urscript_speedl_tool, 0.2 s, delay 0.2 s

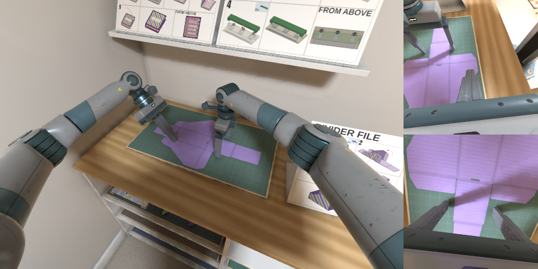R 95 623 591, 0 100 0, 40 0 92, 118. L -109 533 540, 57 76 -30, -40 -7 -92, 0. Base. Head 10 43. Camera 650, 0 69 73, 100 0 0

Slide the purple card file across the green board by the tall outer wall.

speedl(in_tool([-0.005, -0.004, 0.008, 0.00, 0.00, 0.00]), a=5) # right
rq_move(20) # right
speedl(in_tool([0.002, 0.002, -0.001, 0.00, 0.00, 0.00]), a=5) # left
rq_move(255) # left
set_base([0.000, 0.000, 0.00])
set_head([0.00, 0.00])
